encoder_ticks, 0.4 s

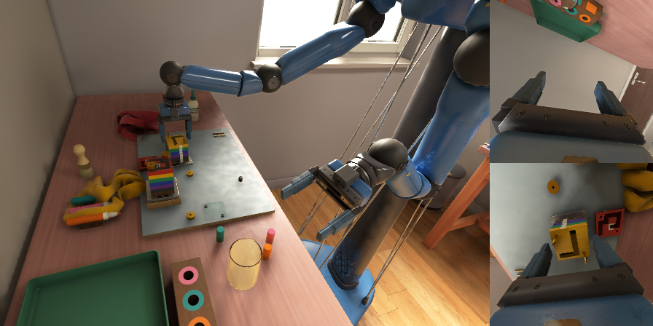R joints -1 51 47 0 -99 81, 707 -204 117, 0 0 -100, 98 18 0, 79. L joints 17 -15 144 0 -57 8, 488 341 266, 91 28 -31, -33 93 -13, 94. Torso joints 805. Base. Camera 715 651 626, -25 -77 -59, -97 24 9
2037,2634,2588,2049,925,2967,79,2240,1881,3681,2043,1403,2143,94,805,0,0,2048

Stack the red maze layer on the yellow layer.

2037,2658,2684,2049,805,2967,82,2240,1881,3681,2043,1403,2142,94,805,0,0,2048
